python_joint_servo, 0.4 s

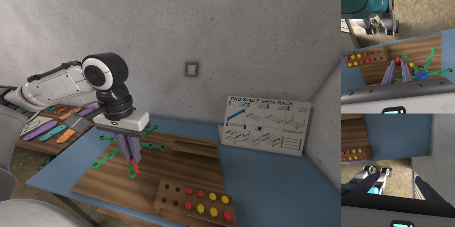R joints 124 73 -88 122 -61 113 -125, 310 -320 320, 0 0 -100, 0 -100 0, 128. L joints 95 65 -68 135 111 -106 -96, 297 244 242, 0 -1 -100, -18 98 -1, 20. Torso joints 364. Base. Camera 150 39 553, 75 37 -55, 44 -90 0
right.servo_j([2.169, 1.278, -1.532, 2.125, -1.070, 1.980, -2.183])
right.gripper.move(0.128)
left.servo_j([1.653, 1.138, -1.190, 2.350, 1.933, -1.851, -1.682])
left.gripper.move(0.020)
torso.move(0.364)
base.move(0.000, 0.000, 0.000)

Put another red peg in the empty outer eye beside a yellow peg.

right.servo_j([2.169, 1.277, -1.532, 2.127, -1.070, 1.981, -2.182])
left.servo_j([1.580, 1.262, -1.178, 2.371, 1.865, -1.843, -1.999])
left.gripper.move(0.000)
